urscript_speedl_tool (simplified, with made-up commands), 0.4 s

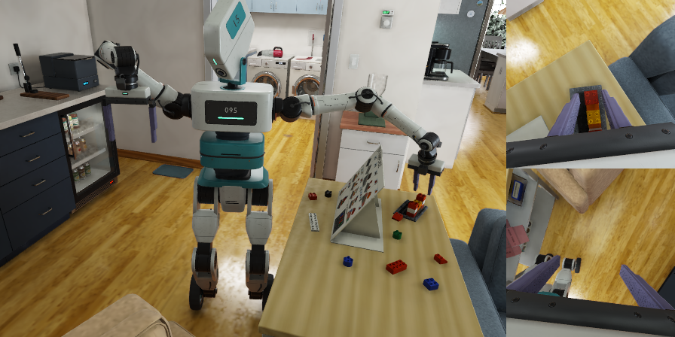R -386 418 1146, 0 100 0, -100 0 3, 128. L 757 717 1409, 23 94 26, 77 -1 -64, 47. Base. Camera 812, 1 41 91, 100 -3 0

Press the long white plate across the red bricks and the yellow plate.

right: speedl(in_tool([0.000, 0.000, 0.000, 0.00, 0.00, 0.00]), a=5)
right: rq_move(0)
left: speedl(in_tool([0.052, -0.018, -0.227, 0.00, -0.09, -0.18]), a=5)
left: rq_move(176)
set_base([0.000, 0.000, 0.000])
